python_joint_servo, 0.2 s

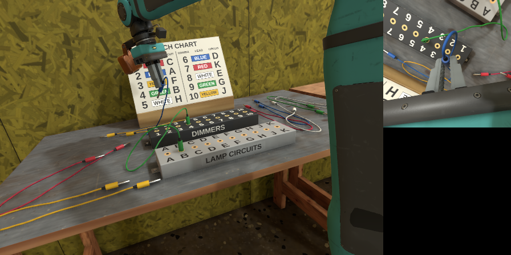R joints -10 4 89 -4 99 -18, 648 90 208, -19 -10 -98, -46 89 -1, 12. Camera 4 355 312, 81 -46 -36, -53 -84 -11
arm.servo_j([-0.179, 0.068, 1.549, -0.071, 1.723, -0.308])
arm.gripper.move(0.012)

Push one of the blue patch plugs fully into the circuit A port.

arm.servo_j([-0.322, 0.064, 1.573, -0.190, 1.814, -0.564])
arm.gripper.move(0.000)
